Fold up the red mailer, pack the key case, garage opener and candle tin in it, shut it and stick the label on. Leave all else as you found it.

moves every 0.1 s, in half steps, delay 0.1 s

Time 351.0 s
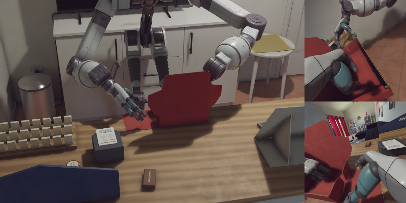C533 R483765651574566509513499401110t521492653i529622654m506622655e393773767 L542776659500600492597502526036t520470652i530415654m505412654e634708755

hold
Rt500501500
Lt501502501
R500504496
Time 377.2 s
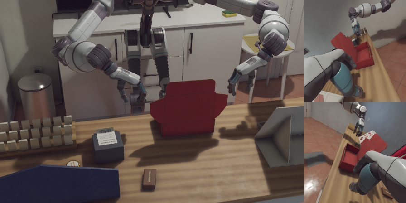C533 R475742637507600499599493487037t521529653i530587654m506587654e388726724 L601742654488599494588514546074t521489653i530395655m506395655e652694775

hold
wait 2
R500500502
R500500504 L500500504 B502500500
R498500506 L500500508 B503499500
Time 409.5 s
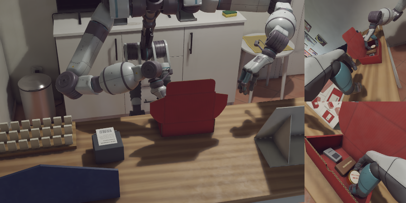C533 R517774637501600501547500412046t521523653i530591655m505586654e398755688 L609742656485598486572521567048t522476653i530408655m506408655e672685785

hold
R500500500500502500500t502529493i500479495m501491497
R500500500t500510499i500493499m500497499
Rt500499500i500501500m500501500
hold
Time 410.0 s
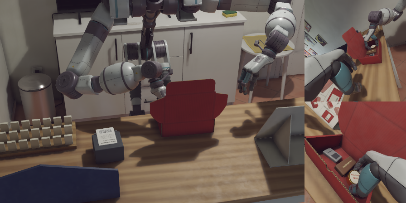C533 R517774637501600501546500411047t521522653i530591655m505587654e398755688 L609742656485598486572521567048t522476653i530408655m506408655e672685785

Ri500501500m500501500
Rt501500500m500501500
Rt500498500i500503500m500503500
Rt500495500i499506500m500509500
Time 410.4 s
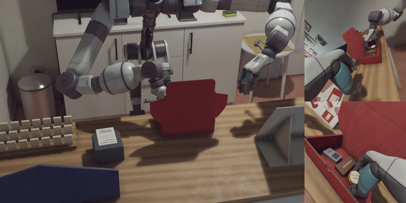C533 R517774637501600501546500411051t521520653i530593655m505589654e398755688 L609742656485598486572521567048t522476653i530408655m506408655e672685785

Rt500494500i499508500m500510500
Rt500498500i500504500
Rm501503500
Rt500502500
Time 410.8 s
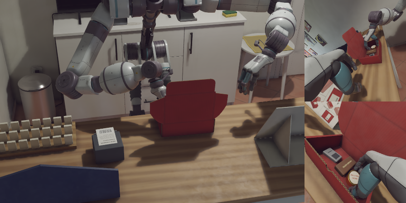C533 R517774637501600501546500411064t521515653i529600655m505599654e398755688 L609742656485598486572521567048t522476653i530408655m506408655e672685785

Ri500499500
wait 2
R498478502t500496500i500503500m500504500 L492496496498506500500t499503500i500497500m499497500
R498452502t500494500i500506500m500506500 L484490492494512498500t499507500i500494500m499493500
R500428502 L474484489490516496500t500510500i500491500m500490500
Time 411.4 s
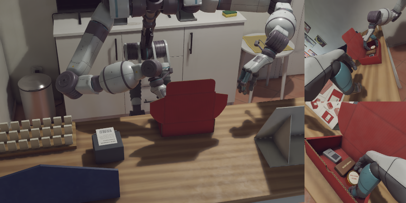C533 R517771637501600500546500411066t521515653i530601655m506602654e398754687 L608741655484598485574522564051t522478653i530406655m506406655e672686785

R500416504 L466482485488522494500t500510500i500490500m500490499
R498418514e513468464 L459478481486526492500
R497430522498496502500 L455476479484530492500
R497438522494482502500 L453474479484530492500m500499500e495510452
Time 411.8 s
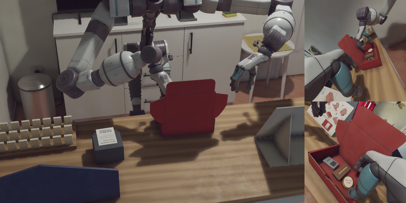C533 R516753640501600499547499412074t521511653i530605655m506605654e401748679 L599736651486596477586524546073t521489653i530395655m506395654e672689777

R496442514488466502500 L453472479484530492500
R496448502482452503500 L453472479484530492500
R498454496478444503500 L453476479484532492500
R498454492478442503500 L453476477484532492500
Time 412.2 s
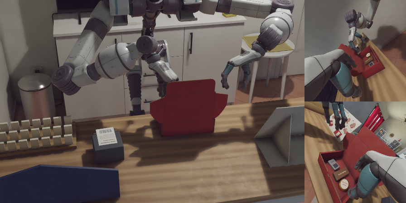C533 R516743641500599490568492428074t521511653i530605655m506605654e397742678 L591731647485594470594523525074t521489653i530395655m506394654e671691769

R498456490478442503500 L453474477484530492500
R496456488478442501500 L455474479484530492500
R492456486478440501500 L455474479484530492500e486506444
R487458482478440501500 L453474477484530492500
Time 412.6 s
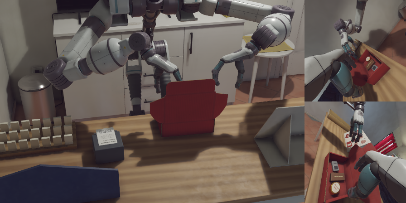C533 R516733639506597475592485464074t521511653i530605655m506605654e388733677 L581726642483591462598519500074t521489653i530395655m506394654e668695758

R483462478478442501500 L453476477484530492500
R477464473478442501500 L457478475486530492500
R473466467478442503500 L461482471486528492500
R469468461478442503500 L467486467488524494500
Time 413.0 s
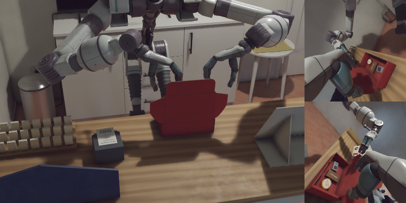C533 R512724634517592464598485509074t521511653i530605655m506605654e381726677 L572720637478587456596512477074t521489653i530395655m506394654e664696745

R471472455478442503500 L475494463490520494500
R482482446480446503500 L483500456492516496500e476500449
R498490438482450503500 L487504454492512496500e479502457
R514498436486460502500 L491504460494508496500
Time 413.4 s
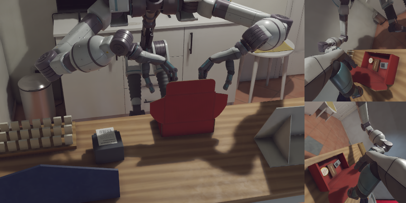C533 R508719624532586460586491550074t521511653i530605655m506605654e381721675 L566719628475585453592507462074t521489653i530395655m506394654e659698733

R524506443488472502500 L493506470496506498500
R519506465 L498502484
L500500496498502500500
R498498502500500500500
